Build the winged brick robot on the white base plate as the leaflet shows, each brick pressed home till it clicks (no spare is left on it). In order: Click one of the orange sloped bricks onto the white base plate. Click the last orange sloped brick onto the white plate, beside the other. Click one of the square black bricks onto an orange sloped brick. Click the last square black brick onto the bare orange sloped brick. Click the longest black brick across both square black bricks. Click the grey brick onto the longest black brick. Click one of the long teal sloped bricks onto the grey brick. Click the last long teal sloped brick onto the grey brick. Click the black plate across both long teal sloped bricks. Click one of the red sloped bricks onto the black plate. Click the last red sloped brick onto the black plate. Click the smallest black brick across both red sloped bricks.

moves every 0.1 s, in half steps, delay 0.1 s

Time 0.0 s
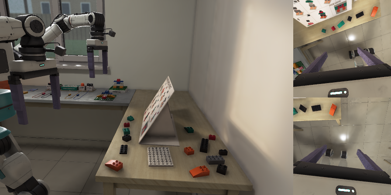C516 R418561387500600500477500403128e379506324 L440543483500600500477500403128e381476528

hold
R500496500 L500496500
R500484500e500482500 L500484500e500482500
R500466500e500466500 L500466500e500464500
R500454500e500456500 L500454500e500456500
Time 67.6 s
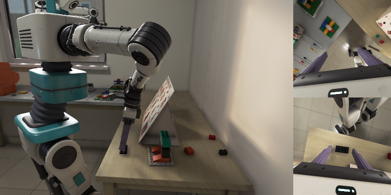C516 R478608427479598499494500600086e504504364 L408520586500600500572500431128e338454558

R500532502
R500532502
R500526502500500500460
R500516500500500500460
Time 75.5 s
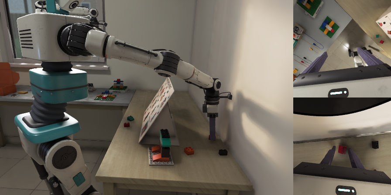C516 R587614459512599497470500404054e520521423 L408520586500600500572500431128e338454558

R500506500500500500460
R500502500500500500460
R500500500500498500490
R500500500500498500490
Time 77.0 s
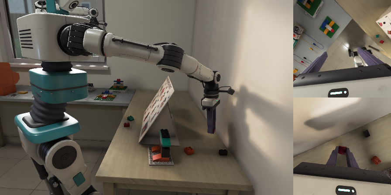C516 R583602454511599498431506428031e522513408 L408520586500600500572500431128e338454558

R462466469512586502500e493470432
R461468467512586502500
R459472465511586505500
R459474465511584505500
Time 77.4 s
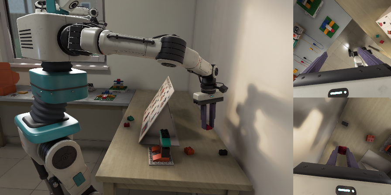C516 R574595447509600500402509485031e520507393 L408520586500600500572500431128e338454558

R461474465511584505500
R459474465509586505500
R457476465509586507500
R457478465509584507500
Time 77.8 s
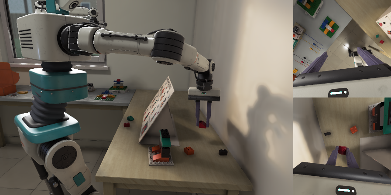C516 R565589440507600503412505548031e515505381 L408520586500600500572500431128e338454558

R457480465509584507500
R455480466507586507500
R453480468507586507500
R453482468507584507500
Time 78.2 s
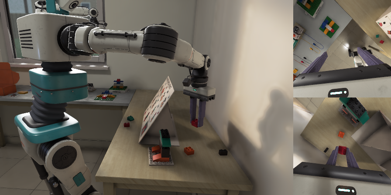C516 R555585432505600505458498591031e508502369 L408520586500600500572500431128e338454558

R453482468507584509500
R451482468507586509500
R450486470505586509500
R450486470506584511500e461498463 Le500500500
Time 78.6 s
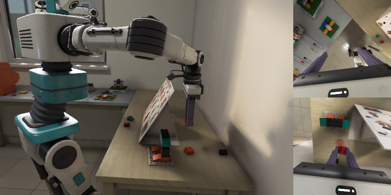C516 R545581425504600508521492597031e500500360 L408520586500600500572500431128e338454558

R450488470506584511500
R448490473506584511500
R448494471504584512500
R450496470504584512500
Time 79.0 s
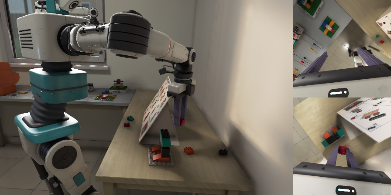C516 R533579419502599510575492565031e490499352 L408520586500600500572500431128e338454558

R450504472504584512500e454498472
R452514474504582512500e454502474
R463530481503564510500
R478542489501542508500
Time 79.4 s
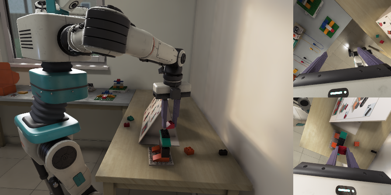C516 R524582413501599512599498513031e480498346 L408520586500600500572500431128e338454558

R489530495501520506500
R498510498500506502500
hold
hold
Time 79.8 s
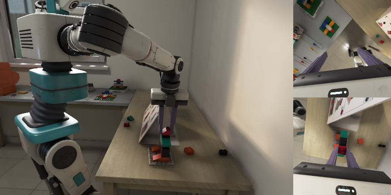C516 R522586413499599512600500504031e480498346 L408520586500600500572500431128e338454558

hold
R501502504
R501504506498500500500
R501506506
R500506502
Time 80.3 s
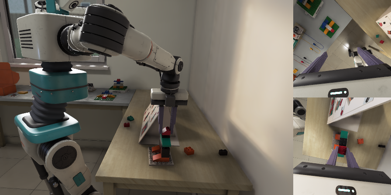C516 R522586414499599512600500504031e482498347 L408520586500600500572500431128e338454558

R500508500
R500514500
R500524500
R500534500
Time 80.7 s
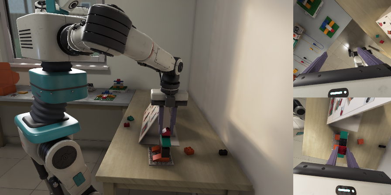C516 R522587414499599511600500504031e482498347 L407520586500600500572500431128e338454558

R500536500
R500528500
hold
hold
R500510498
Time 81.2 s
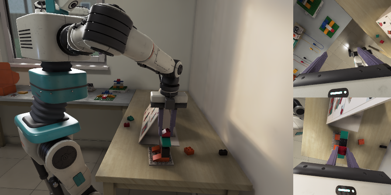C516 R522589414499599512600500504031e483498347 L407520586500600500572500431128e338454558

R500504498500500500510
R500502498500500500508
hold
hold
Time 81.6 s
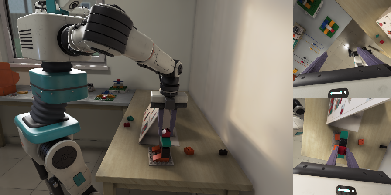C516 R522589414499599512600500504041e482498347 L408520586500600500572500431128e338454558

R500496500
R500478502
R500456502498496500514
R495430507496478499500e496506499
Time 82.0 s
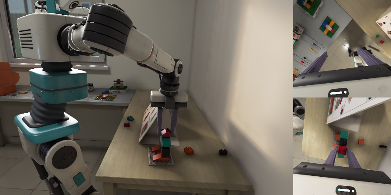C516 R522586414499599512600500504039e481497347 L408520586500600500572500431128e338454558

R488414514492456499500e506510503
R472418536490438499500
R455432560490426501500
R442454580492422501500
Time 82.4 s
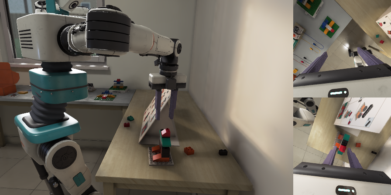C516 R518569419497600505592500539053e488499350 L408520586500600500572500431128e338454558

R437478589494424501500
R436496593496424501500
R436504595498424502500
R440514597500426502500
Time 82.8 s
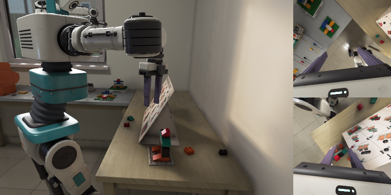C516 R504564439496600499555503584053e507501368 L408520586500600500572500431128e338454558

R446526596502426500500e571512612
R456546593506426497500e553514612
R463562588506428497500e541522599
R462574582506446497500
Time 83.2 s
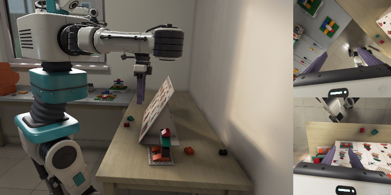C516 R494572459499600498501502600053e520505393 L408520586500600500572500431128e338454558

R458576578504466497500
R454574577504484499500
R453574575
R455578572
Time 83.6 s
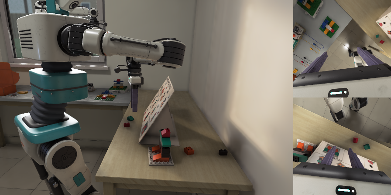C516 R484588476500600499478501598053e522514415 L408520586500600500572500431128e338454558

R457580568
R466578551e480542565
R478570533
R492542515
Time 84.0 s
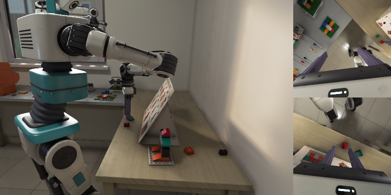C516 R475605489500600499478501598053e518524431 L408520586500600500572500431128e338454558

R499516504
hold
hold
R502516500
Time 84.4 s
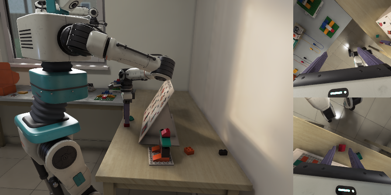C516 R475609490500600500479500598053e518525431 L408520586500600500572500431128e338454558

R502530500
R500532500
R500526502500500500460
R500516500500500500460
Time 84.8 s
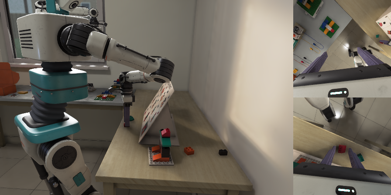C516 R475614491500600500479500598053e517528431 L408520586500600500572500431128e338454558

R502506500500500500460
hold
hold
R500500500500500500463
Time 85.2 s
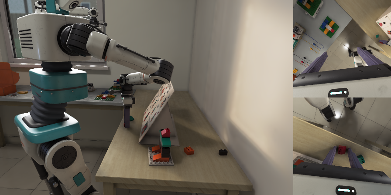C516 R475616490500600500479500598031e517529431 L408520586500600500572500431128e338454558

hold
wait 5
R500472498
R501440496
R510414485
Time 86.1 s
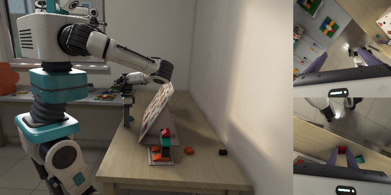C516 R475611490500600500479500598031e518526430 L408520586500600500572500431128e338454558

R516402472
R528402452e523438445
R538412435
R546428419
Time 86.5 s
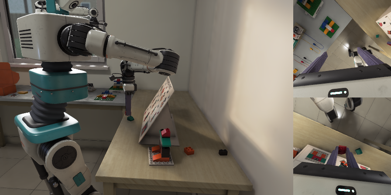C516 R480591482500600501479499598031e522514417 L408520586500600500572500431128e338454558

R551442411498496500500
R552452404496474501500
R553460400492450503500
R555464400493432505500
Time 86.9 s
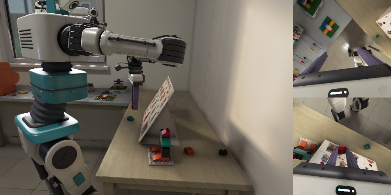C516 R491578463499600499466500594031e519506391 L408520586500600500572500431128e338454558

R557466400495420507500
R558470402497414504500
R560474405500414502500
R565486413502418502500
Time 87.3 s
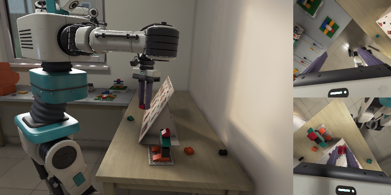C516 R503571441497600496419500559031e506501366 L408520586500600500572500431128e338454558

R568500418504420499500
R568528433506428497500
R564558449505442495500e464498468
R546572470503464496500e489502489
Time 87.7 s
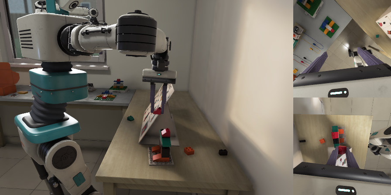C516 R518574425499600499400499507031e494499355 L408520586500600500572500431128e338454558

R522568487502484498500e504506501
R506544499e507502505
R500518502
hold
